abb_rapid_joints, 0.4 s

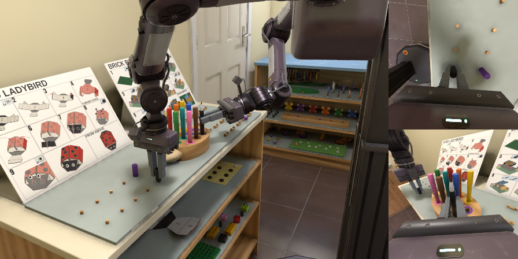R joints 43 47 -124 110 64 -15 -137, 401 -56 106, 81 54 -23, 55 -83 0, 13. L joints 87 38 -123 94 -56 -5 44, 454 205 40, 0 0 -100, 98 -20 0, 15. Torso joints 810. Base. Camera 108 920 468, 29 -88 -36, -95 -30 -3
T_ROB_R: MoveAbsJ [42.9,46.9,-123.9,109.8,63.5,-14.9,-137.2], vmax, fine, tool0;
T_ROB_R: g_MoveTo 12.6;
T_ROB_L: MoveAbsJ [87.1,38.4,-122.7,94.4,-55.6,-5.1,43.8], vmax, fine, tool0;
T_ROB_L: g_MoveTo 14.9;
Set_torso [809.9];
Set_base [0.0,0.0,0.0];

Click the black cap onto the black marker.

T_ROB_R: MoveAbsJ [42.1,44.9,-124.6,106.1,64.5,-14.4,-135.5], vmax, fine, tool0;
T_ROB_R: g_MoveTo 25.6;
T_ROB_L: MoveAbsJ [91.4,40.5,-120.4,99.1,-60.6,-3.7,46.0], vmax, fine, tool0;
T_ROB_L: g_MoveTo 0.0;
